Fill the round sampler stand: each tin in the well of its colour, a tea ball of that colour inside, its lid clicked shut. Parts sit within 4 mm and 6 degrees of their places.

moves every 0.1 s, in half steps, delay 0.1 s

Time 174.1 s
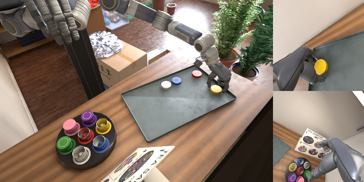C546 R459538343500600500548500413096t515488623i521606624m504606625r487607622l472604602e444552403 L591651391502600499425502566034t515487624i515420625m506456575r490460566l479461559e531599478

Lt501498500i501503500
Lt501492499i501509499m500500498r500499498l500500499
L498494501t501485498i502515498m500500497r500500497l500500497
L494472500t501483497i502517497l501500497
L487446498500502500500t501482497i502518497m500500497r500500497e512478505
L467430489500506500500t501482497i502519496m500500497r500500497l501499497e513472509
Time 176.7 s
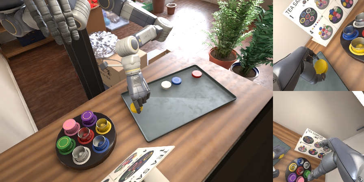C546 R459538343500600500548500413096t515488623i521606624m504606625r487607622l472604602e444552403 L490631354501600498475502597031t515485624i514423625m506455563r490457556l478458551e526596446

L399500463500516500500e459492433
L400502465498516501500e456492438
L407504467498516501500
L428510476500512500500
L451514483500508500500
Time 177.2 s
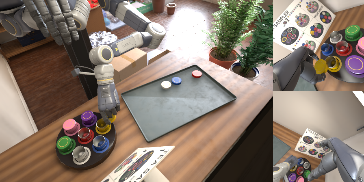C546 R459538343500600500548500413096t515488623i521606624m504606625r487607622l472604602e444552403 L462632345500600498491502600031t515485624i514423625m506455563r490457556l478458551e514594428

L475508493
L492502500498502501500
hold
hold
hold
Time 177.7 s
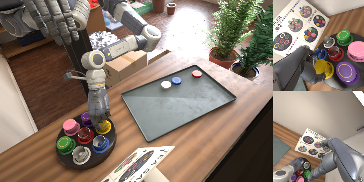C546 R459538343500600500549500413096t515488623i521606624m504606625r487607622l472604602e444552403 L455634342500600498495502600031t515485624i514423625m506455563r490457556l478458551e510595425

hold
L501498502
L501500502
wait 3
L499500502t501473494i504527493m500500501
L499504502t502465490i506535489
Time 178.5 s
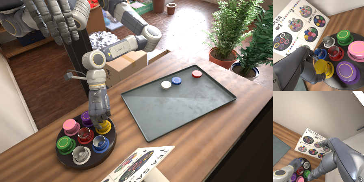C546 R459538343500600500548500413096t515488623i521606624m504606625r487607622l472604602e444552403 L456634342500600497495503600031t515485624i514423625m506455563r490457556l478458551e510595425

L499508504t502464490
L501508504t503463490i504536488
L499508502m500500499
L498510501t509464489i498536487
L498510501
